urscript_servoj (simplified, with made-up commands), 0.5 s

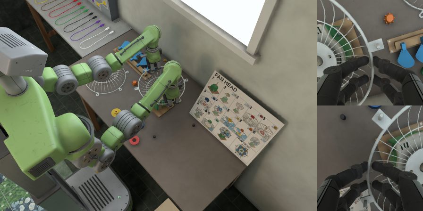R joints -9 15 67 28 125 141 63, 592 -116 159, 0 0 -100, 32 95 0, 2, tips 19 -8 147, 18 11 146, -18 10 146, -18 -8 147. L joints -7 49 18 42 56 -140 -47, 671 112 159, -1 -3 -100, 33 94 -3, 2, tips 19 8 146, 18 -10 146, -18 -9 146, -18 9 147. Torso joints 728. Base. Camera 35 -659 1350, 35 40 -84, 75 -66 0
right: servoj([-0.1608, 0.2621, 1.1627, 0.4901, 2.1807, 2.4654, 1.1024])
right: rq_move(251)
right: set_thumb([0.019, -0.008, 0.147])
right: set_index([0.018, 0.011, 0.146])
right: set_middle([-0.018, 0.010, 0.146])
right: set_ring([-0.018, -0.008, 0.147])
left: servoj([-0.1309, 0.8504, 0.3105, 0.7345, 0.9743, -2.4429, -0.8287])
left: rq_move(251)
left: set_thumb([0.019, 0.008, 0.146])
left: set_index([0.018, -0.010, 0.146])
left: set_middle([-0.018, -0.009, 0.146])
left: set_ring([-0.018, 0.009, 0.147])
set_torso([0.728])
set_base([0.000, 0.000, 0.0000])

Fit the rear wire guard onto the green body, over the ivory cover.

right: servoj([-0.1635, 0.2624, 1.1626, 0.4879, 2.1750, 2.4651, 1.1041])
right: rq_move(211)
right: set_thumb([0.019, -0.018, 0.146])
right: set_index([0.018, 0.020, 0.146])
right: set_middle([-0.018, 0.020, 0.146])
right: set_ring([-0.018, -0.019, 0.146])
left: servoj([-0.1322, 0.8549, 0.3039, 0.7326, 0.9664, -2.4376, -0.8323])
left: rq_move(214)
left: set_thumb([0.019, 0.018, 0.146])
left: set_index([0.018, -0.018, 0.146])
left: set_middle([-0.018, -0.019, 0.146])
left: set_ring([-0.018, 0.018, 0.146])
set_base([0.000, 0.000, -0.0002])
